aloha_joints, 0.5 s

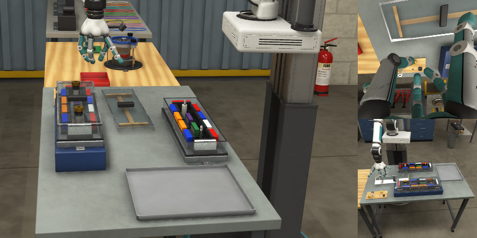R joints 3 42 94 0 44 -40, 638 -28 1024, 1 -1 -100, 79 61 0, 31, tips 0 -23 147, 106 -35 135, 13 19 147, -14 19 146, -111 -36 131. Torso joints 836. Base. Camera 567 2098 1583, -11 -93 -35, -99 10 5
[0.049, 0.734, 1.637, -0.007, 0.764, -0.705, 0.19, 0.000, -0.023, 0.147, 0.106, -0.035, 0.135, 0.013, 0.019, 0.147, -0.014, 0.019, 0.146, -0.111, -0.036, 0.131, 0.836, 0.000, 0.000, 0.000]

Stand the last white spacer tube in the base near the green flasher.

[0.142, 1.117, 1.029, -0.001, 0.991, -0.538, 0.19, 0.000, -0.024, 0.147, 0.110, -0.036, 0.132, 0.013, 0.019, 0.147, -0.014, 0.019, 0.146, -0.113, -0.037, 0.129, 0.836, 0.000, 0.000, 0.000]
